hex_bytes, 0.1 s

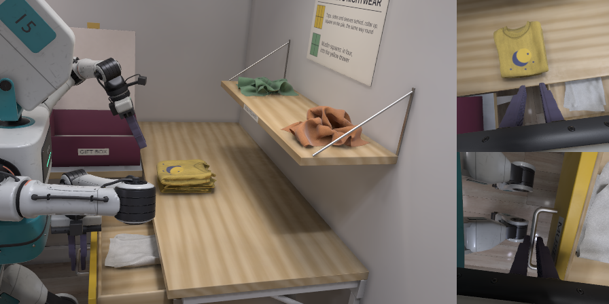R -353 794 1062, 1 100 -1, 97 0 25, 14. L -239 527 1382, 39 91 11, 25 0 -97, 28. Base. Camera 1504, 3 36 93, 100 -9 0

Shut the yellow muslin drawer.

800800800800800800E44800800800800800800C7081E800800
